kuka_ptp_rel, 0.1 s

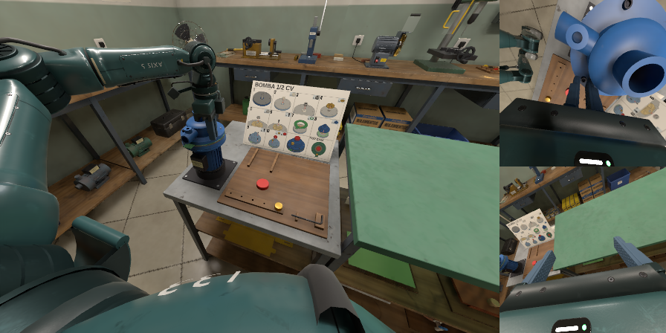R joints 104 120 -36 111 -63 93 10, 214 -502 483, 86 4 -50, -4 -99 -14, 110. L joints 114 51 -110 88 -74 89 138, 502 299 210, 0 -1 -100, 97 23 0, 12. Torso joints 321. Base. Head 20 42. Camera 107 29 495, 69 26 -68, 35 -94 0

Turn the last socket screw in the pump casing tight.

L: PTP_REL {A1 -0.74, A2 0.36, A3 1.19, A4 0.27, A5 -0.59, A6 0.58, A7 -12.04}
L: GRIP(0.0)
